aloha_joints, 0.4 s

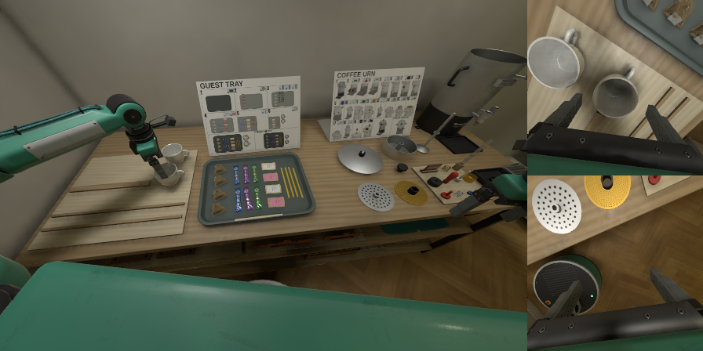R joints 74 98 -68 123 -85 94 -154, 379 -505 172, -1 0 -100, 0 -100 0, 110. L joints 81 71 -83 109 87 -90 -19, 523 412 101, -1 0 -100, -84 -54 0, 103. Torso joints 496. Base. Camera 129 7 562, 63 6 -77, 9 -100 0
[1.420, 1.241, -1.456, 1.900, 1.516, -1.565, -0.339, 0.94, 1.298, 1.708, -1.190, 2.151, -1.477, 1.646, -2.688, 1.00, 0.496, 0.000, 0.000, 0.000]

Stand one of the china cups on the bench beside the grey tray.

[1.341, 1.226, -1.482, 1.882, 1.459, -1.479, -0.373, 0.94, 1.298, 1.708, -1.190, 2.151, -1.477, 1.646, -2.688, 1.00, 0.496, 0.000, 0.000, 0.000]
